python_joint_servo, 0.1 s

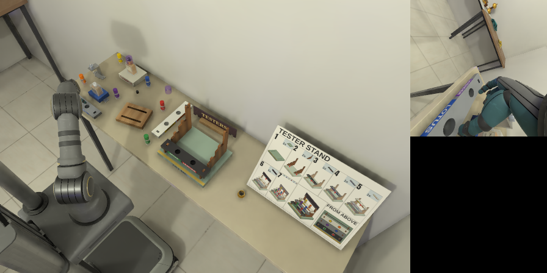R joints -43 49 18 83 -21 10 -27, 378 500 51, 34 0 -94, 0 100 0, 48, tips 13 -2 104, 13 81 105, 5 36 63. Torso joints 583. Base. Camera 0 -592 1171, 44 36 -83, 64 -77 0
arm.servo_j([-0.751, 0.853, 0.320, 1.441, -0.374, 0.177, -0.469])
arm.gripper.move(0.048)
arm.move_thumb(0.013, -0.002, 0.104)
arm.move_index(0.013, 0.081, 0.105)
arm.move_middle(0.005, 0.036, 0.063)
torso.move(0.583)
base.move(0.000, 0.000, 0.000)

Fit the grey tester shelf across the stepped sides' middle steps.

arm.servo_j([-0.768, 0.921, 0.294, 1.418, -0.383, 0.128, -0.466])
